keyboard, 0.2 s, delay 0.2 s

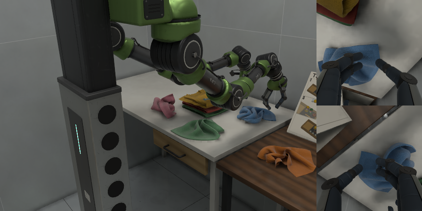R 526 619 1420, -7 100 6, -99 -6 -11, 26, tips 0 -22 146, 12 22 147, -12 21 146. L 435 619 1579, 3 100 -9, 57 6 82, 26, tips 0 22 145, 12 -21 146, -12 -21 146. Base. Camera 1479, -2 38 92, 100 5 0

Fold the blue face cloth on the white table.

R> d2 f5 w1 x1 index 0 -1 0 L> d2 f5 w1
